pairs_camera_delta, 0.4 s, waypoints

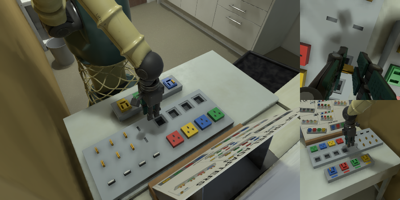R 4 46 741, 3 63 77, -52 -65 56, 21. Camera 705, -4 -63 -77

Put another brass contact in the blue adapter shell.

position x=+55 y=-114 z=+91 rotation rx=+0.3 ry=+0.1 rz=-0.1 grip=-21
